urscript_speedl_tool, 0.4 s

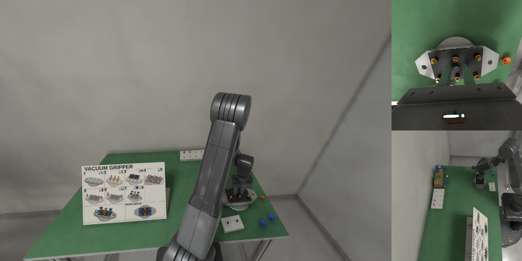R 245 677 485, 0 100 0, 100 0 9, 27. Base. Camera 1601, 0 49 87, 100 0 0

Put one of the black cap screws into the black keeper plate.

speedl(in_tool([-0.071, -0.025, -0.073, 0.00, 0.01, 0.41]), a=5)
rq_move(199)
set_base([0.000, 0.000, 0.000])
